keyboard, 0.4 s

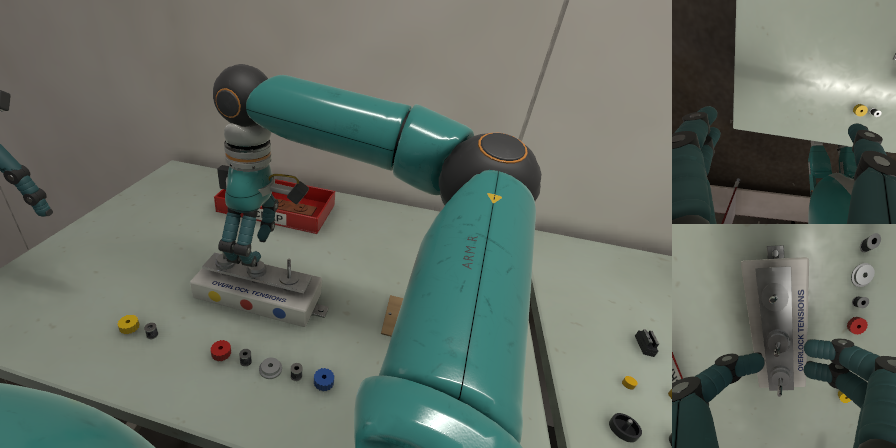R -99 376 491, 2 100 1, -26 1 -96, 35, tips 0 -26 130, 12 26 131, -12 25 131. L -456 302 478, 0 100 0, 99 0 -15, 126, tips 0 75 145, 12 -74 147, -12 -74 147. Base. Camera 482, 4 55 84, 100 -6 0

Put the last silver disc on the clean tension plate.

R> d21 r3 s77 j1
